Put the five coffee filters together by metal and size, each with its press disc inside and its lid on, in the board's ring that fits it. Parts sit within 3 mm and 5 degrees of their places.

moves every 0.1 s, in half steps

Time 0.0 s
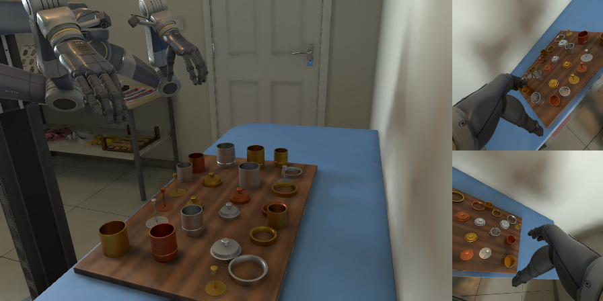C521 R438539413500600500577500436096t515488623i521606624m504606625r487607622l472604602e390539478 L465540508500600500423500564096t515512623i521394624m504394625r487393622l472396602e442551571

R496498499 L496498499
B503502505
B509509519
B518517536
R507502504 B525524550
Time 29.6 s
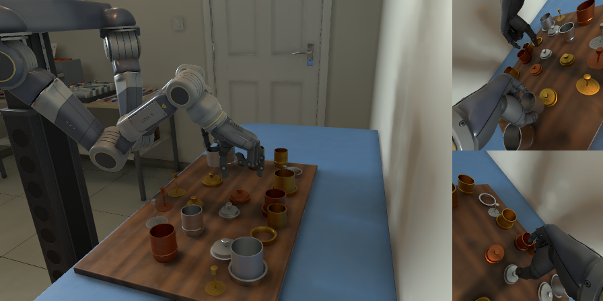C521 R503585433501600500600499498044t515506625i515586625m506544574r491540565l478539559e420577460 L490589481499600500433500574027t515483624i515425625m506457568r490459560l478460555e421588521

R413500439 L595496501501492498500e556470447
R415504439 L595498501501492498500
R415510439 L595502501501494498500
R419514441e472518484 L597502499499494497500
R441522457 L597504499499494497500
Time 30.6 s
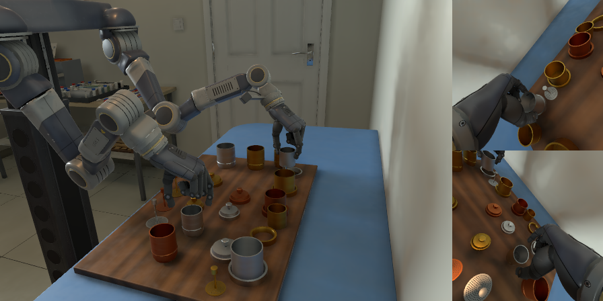C521 R476590413500600500600500498044t515506625i515586625m506544574r491540565l478539559e407585453 L540592481499600500425499566027t515483624i515425625m506457568r490459560l478460555e453569508

L513520500
hold
hold
hold
L498500499500498500500
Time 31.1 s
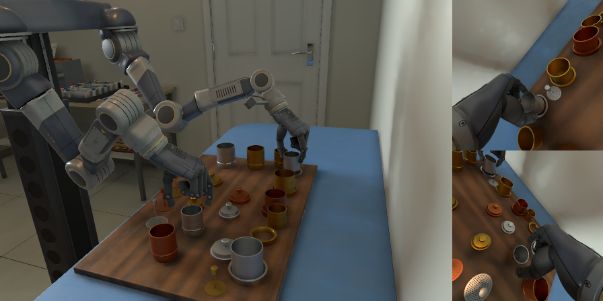C521 R476590413500600500600500498044t515506625i515586625m506544574r491540565l478539559e407585453 L544596481500600500425500566027t515483624i515425625m506457568r490459560l478460555e453569509

hold
hold
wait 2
R499500502
L499496504
hold
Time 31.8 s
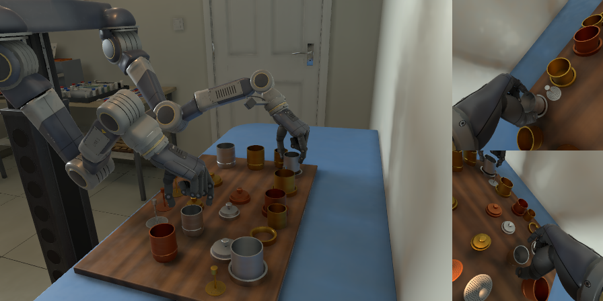C521 R476590413500600500600500498044t515506625i515586625m506544574r491540565l478539559e407585454 L544596481500600500424500565027t515483624i515425625m506457568r490459560l478460555e453569508

R497500501
hold
hold
L500502500
L500506500
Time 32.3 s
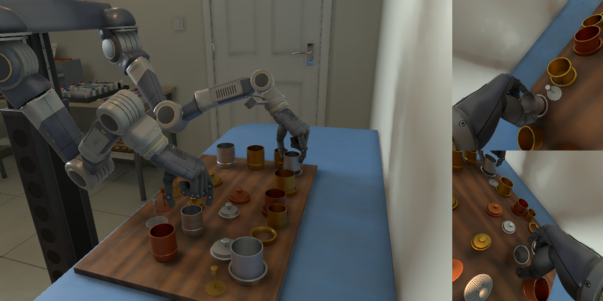C521 R476591413500600500600500498044t515506625i515586625m506544574r491540565l478539559e407585454 L544596481500600500424500565027t515483624i515425625m506457568r490459560l478460555e453569509

L500508500
L497512501
L497516501
L497518501
L497512501
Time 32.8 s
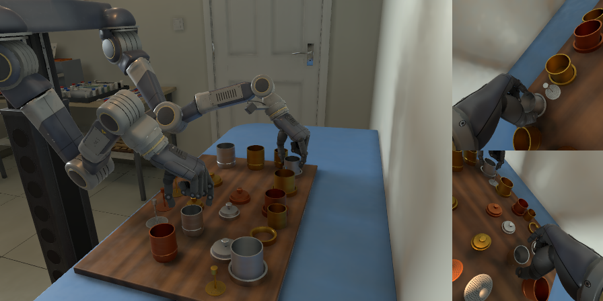C521 R476591413500600500600500498044t515506625i515586625m506544574r491540565l478539559e407585454 L544600481500600500424500565027t515483624i515425625m506457568r490459560l478460555e453570509

hold
hold
R497520501t500503500i500495500 Lt501497500i500503500
R497540501t500511500i500487500 L500498500t500499500i500501500
R497538501i500487500 L500496500t500501500i500499500
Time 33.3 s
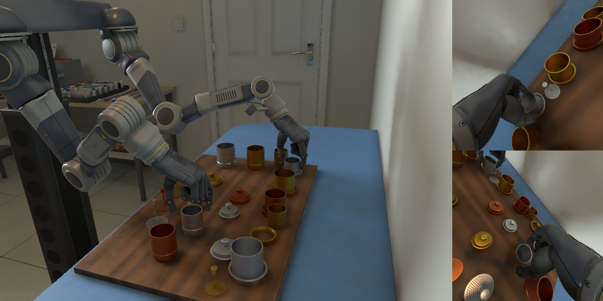C521 R476594413500600500600500498040t515508625i515583625m506544574r491540565l478539559e404587454 L544601481500600500424500565027t515483625i515425625m506457568r490459560l478460555e453570509

R499522502t500510500i500493500 Lt500502500i500498500
R499510502t500508500i500495500 L497496501t500503500i500497500
Rt501500500i501497500 L497490501t500504500i500496500
Rt501500499i501495499m500500497r499500498l501501498 L497472501t500504500i500494500m500500503r500500502l500500502e506488489
R499496502t501503499i501492499r500500497 L497448501m500500505r500501504l501501503
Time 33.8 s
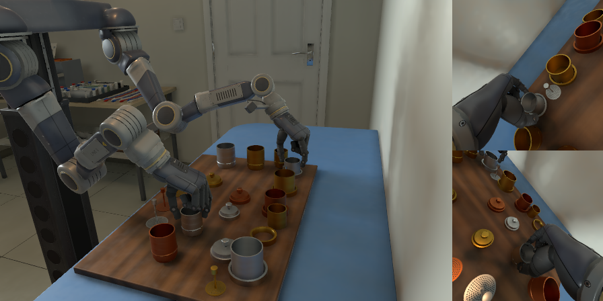C521 R476598413500600500600500498028t515515625i515574625m506544573r490540565l479539559e401587454 L544598481500600500424500565035t515488625i515420626m506457569r490459561l478460555e453569508

R504478508t500505499i500494499m500500497r500500497l501500497 L497424501r500501504
R515456518500498500500m500500497r500500497l500500498 L496408507m500500503r500500502l501501502
R537450540500496500500r500501498l500500498 L483416530500498500500r500500502l500500502
R556456559500496500500 L471438554500496500500m500500501
R567466571498496499500m500500499e544474526 L460468573500494500500
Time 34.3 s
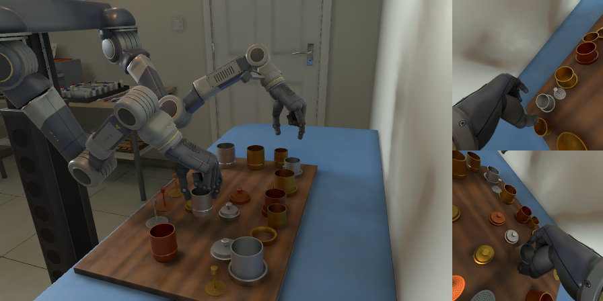C521 R484589421500600500600500500028t515515624i515573625m506544569r490541561l479540555e410584455 L541578487501600500423500564037t515489625i515417625m506457574r490460566l479461559e456565507

R570474574498494499500e539474528 L455490584499494502500
R570480574501494498500e536472525 L451500589499494502500
R569484572501496498500 L451500589500494500500
R569486572500496500500 L451502587502492501500e487522521
R570486573500494500500 L451502587501492503500e489520520
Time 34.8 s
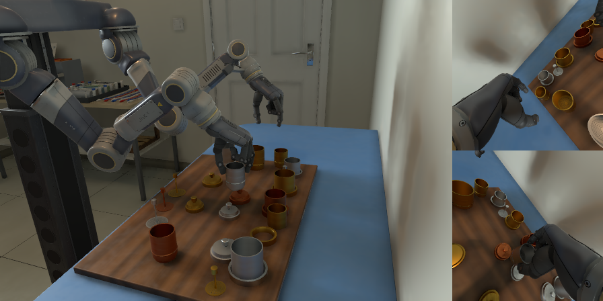C521 R502584439500600500600500505028t515515624i515573625m506544568r490541561l479540555e420576462 L530576509501600500420501559037t515489625i515417625m506457574r490460566l478461559e452573512

R570488573501494498500 L451502589499494502500e494518523
R570488574501494498500 L451504589500494500500
R568488574501494498500 L450506586502492501500
R569488572 L452508585501492503500
R569490572499496497500 L462516569499494502500
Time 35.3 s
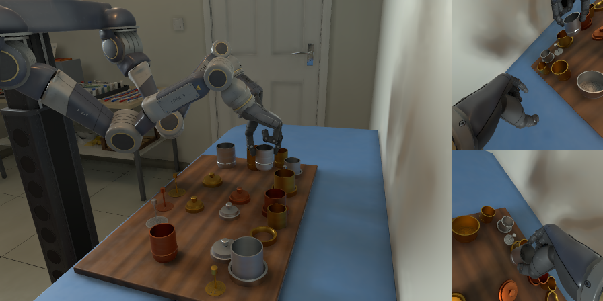C521 R524581462499600500599501510028t515515624i515573625m506544568r490541561l479540555e430565467 L515578535500600500415500553037t515489625i515417625m506457574r490460566l478461560e450578520

R570492573499494497500 L471524549
R570498573501494498500 L483516526
R566504567503496499500 L493504508
R547516548501496498500
R526524528
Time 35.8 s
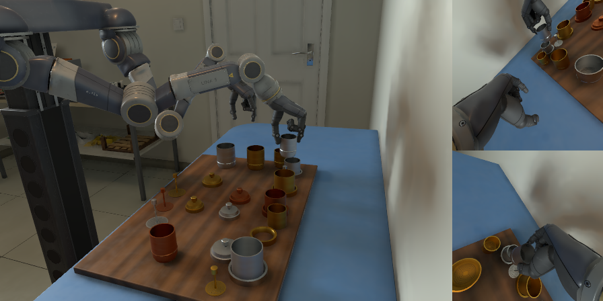C521 R542582480499600499599501515028t515515624i515573625m506544568r490541561l479540555e441548468 L512581542500600500415500552037t515489625i515417625m506457574r490460566l478461560e448580523

R509518511
hold
R497498497
hold
hold
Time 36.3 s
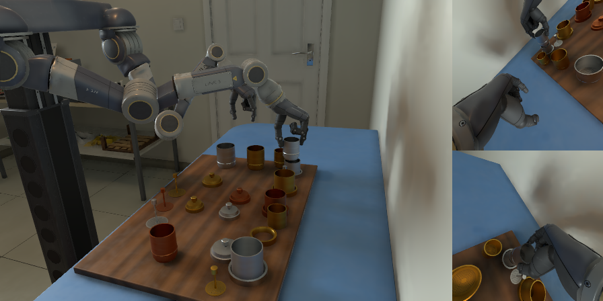C521 R544585482500600499599500516028t515515624i515573625m506544568r490541561l479540555e442546468 L512581542500600500415500552037t515489625i515417625m506457574r490460566l478461560e448580523

hold
hold
L497498497
R497498497
hold
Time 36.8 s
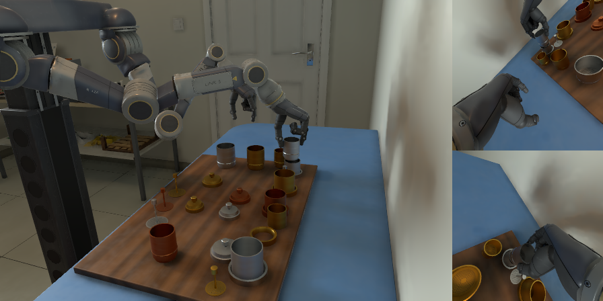C521 R544585481500600500599500516028t515515624i515573625m506544568r490541561l479540555e442546468 L512581542500600500415500552037t515489625i515417625m506457574r490460566l478461560e448580523

hold
hold
R499496497
R504498495
R502502494
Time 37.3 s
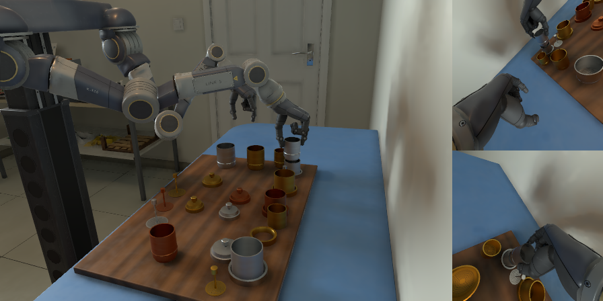C521 R544585481500600500599500516028t515515624i515573625m506544568r490541561l479540555e442546467 L512581542500600500415500552037t515489625i515417625m506457574r490460566l478461560e447580523

R499506497
R496510499
R496510499
R496512501
R496512501
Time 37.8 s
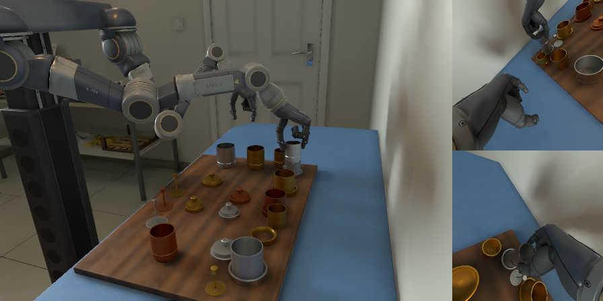C521 R545587481500600500599500515028t515515624i515573625m506544568r490541561l479540555e442546467 L512581542500600500415500552037t515489625i515417625m506457574r490460566l478461560e447580523

hold
R496500499
hold
hold
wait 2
Rt500502500i500498500
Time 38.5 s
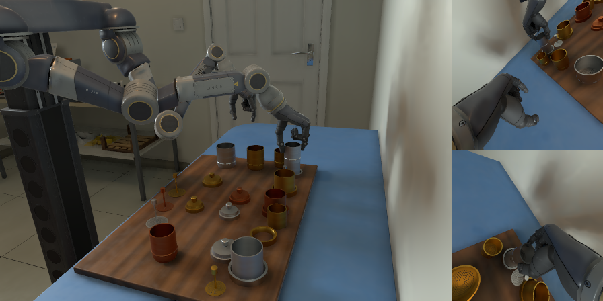C521 R544589481500600500599500516028t515515624i515573625m506544568r490541561l479540555e442547467 L512581542500600500415500552037t515489625i515417625m506457574r490460566l478461560e448580523

R497496497t500501500i500500501
Rt500498500i500501500
Rt500497500i500502500
R496496499t500496500i500504499
R496490499t500496500i500507500m500500502r500500501l500500501
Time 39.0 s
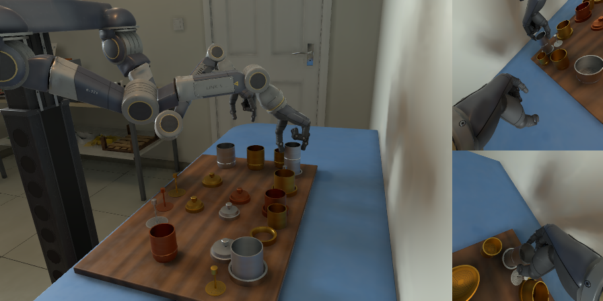C521 R544588481500600500599500516034t515512624i515577625m506544568r490541561l479540555e442547467 L512581542500600500415500552037t515489625i515417625m506457574r490460566l478461560e448580523

R496468499t500498500i500506500m500500504r500500502l500500502
R496450499i500504500m500500505l500500503
R496462499r500500502l500500502
Rm500500502r500500502l500500502
R496498499502500501500
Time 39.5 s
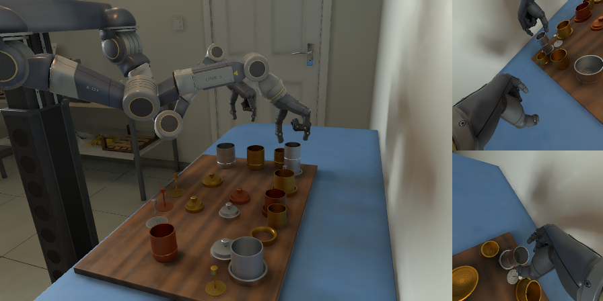C521 R544581481500600500599500516038t515510624i515582625m506543573r491541564l478540559e443544468 L512581542500600500415500552037t515489625i515417625m506457574r490460566l478461560e448580523

Rm500500501r499500502
R494496494500502500500t500505500i500496500r500499502l501499501
R480482472500512500500t500512500i500488500
R464474452500520500500t500512500i500488500e480536510
R460512449500522500500t500510500i500490500
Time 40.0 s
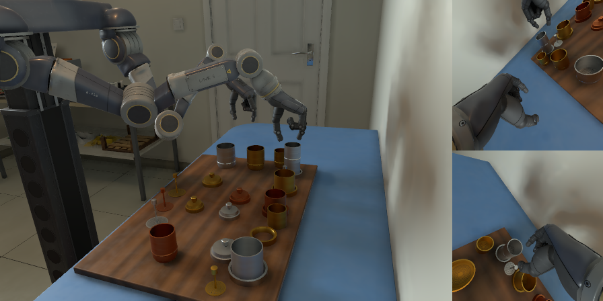C521 R540578474501600500600499505021t515521624i515571625m506543574r491540566l479539560e440549469 L512581542500600500415500552037t515489625i515417625m506457574r490460566l478461560e448580523

R465560454500518500500t500504500i500495500
R478572471500510500500t500502500i500497500
R491556489500504500500i500499500
R496530499t500504499i501495499m500500499r500500499l500501499
Rt500503500i500499500m500500501r499500500l500501500
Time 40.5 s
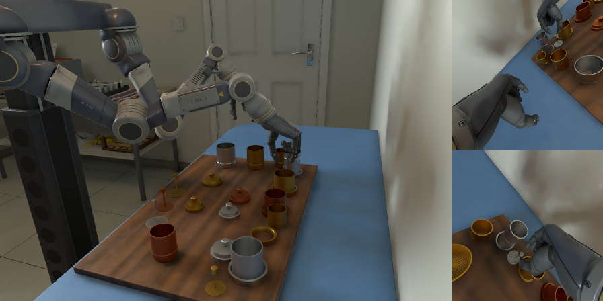C521 R536592469500600500600500499013t515526624i515566625m506543574r490540566l479539559e434559468 L512581542500600500415500552037t515489625i515417625m506457574r490460566l478461560e448580523

Rt500503500i500497500m500500499r500500499l500500499
Rt500500501i500501500m500500501r500500501l500500501
Ri500501500
hold
R499502497t500505500i500497501
R499514497t500507499i500491500r500500499
R498526499t500507500i500495500
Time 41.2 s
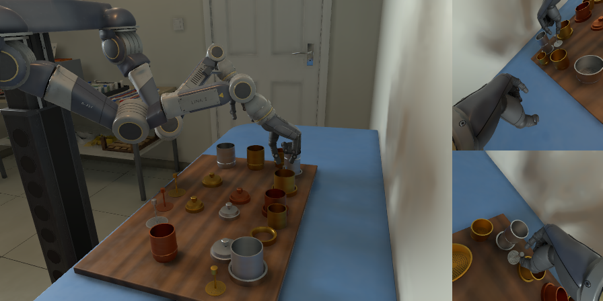C521 R536593469500600500600500499007t515531625i515563626m506543575r490540567l479539560e434560467 L512581542500600500415500552037t515489625i515417625m506457574r490460566l478461560e448580523

R496524499t500505500i501494500
R496514499t500502500i500498500
R498504499t500504498i501493498m500500498r500500499l500500498
Rm500500497r500500497
Rt500505499m500500497l500500497
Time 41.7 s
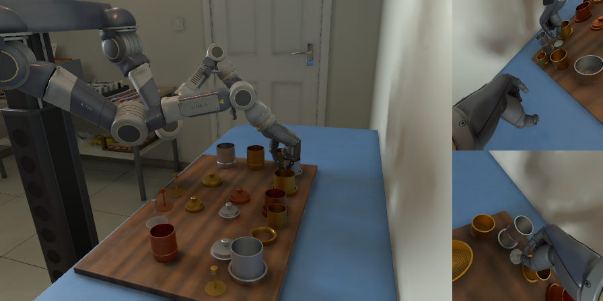C521 R536597469500600500600500499001t515534624i516558625m506543574r490540565l479539559e434561467 L512581542500600500415500552037t515489625i515417625m506457574r490460566l478461560e448580523

R498494499m500500497r500500497
R496474499m500500497r500501498l501500498
R496450499m500500497r500501498l500501498
R498426499
R498410499
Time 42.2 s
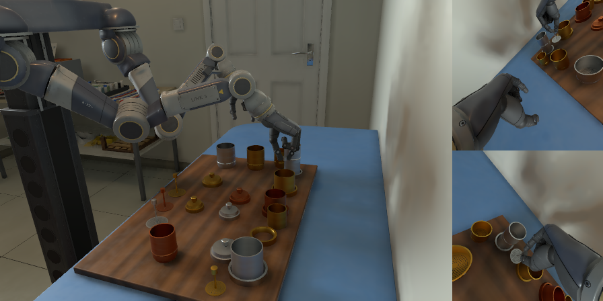C521 R536590469500600500600500499001t515534625i516557625m506544569r490541561l479540556e435558468 L512581542500600500415500552037t515489625i515417625m506457574r490460566l478461560e448580523

R499404502
R504410512500496500500
R520438534500484500500
R530472555500476500500
R527500551500478500500
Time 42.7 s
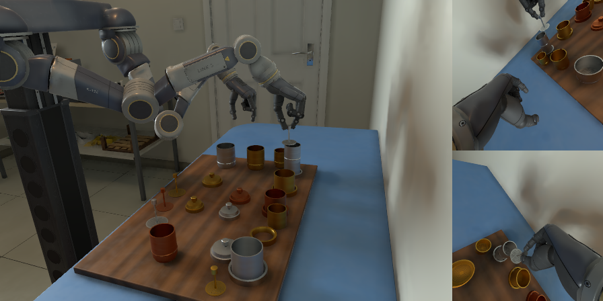C521 R541569476500600500600500509001t515535625i516557625m506544568r490541561l478540555e442545469 L512581542500600500415500552037t515489625i515417625m506457574r490460566l478461560e448580523

R518512534500486500500
R507510515
R499502504501498498500
hold
hold
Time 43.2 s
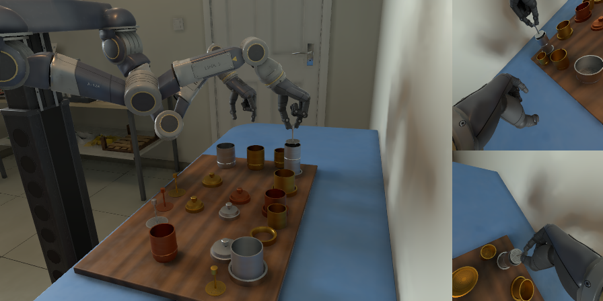C521 R544571481500600500599500516001t515535625i516557625m506544568r490541561l478540555e444541468 L512581542500600500415500552037t515489625i515417625m506457574r490460566l478461560e448580523

Rt502505498
hold
R496500499
R497504497
R497508497
